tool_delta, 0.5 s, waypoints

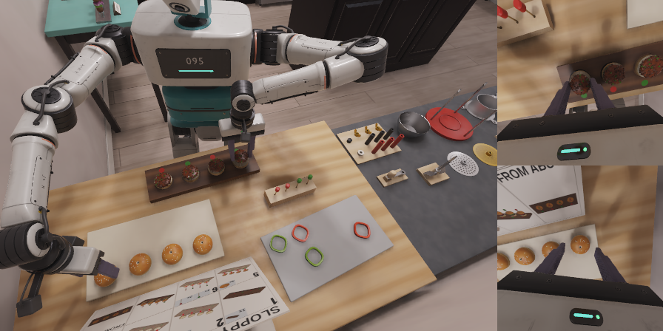R -347 671 102, 0 100 0, -100 0 4, 74. L 9 671 477, 1 100 0, -97 1 -26, 50. Base. Camera 736, 4 84 54, 100 -5 0

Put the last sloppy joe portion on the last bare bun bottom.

R500500500499500499500 L499500515499501500520 B500500500
